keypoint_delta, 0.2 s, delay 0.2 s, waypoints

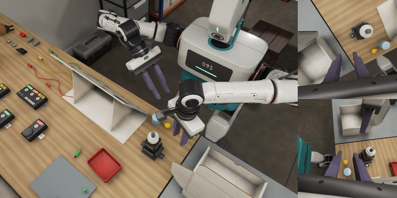R 50 677 532, 46 76 -45, -78 10 -62, 34. L 110 728 368, 0 100 0, -50 0 86, 34. Base. Camera 919, 0 80 60, 100 0 0

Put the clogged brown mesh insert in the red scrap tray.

R501500500 L499500501 B525497379
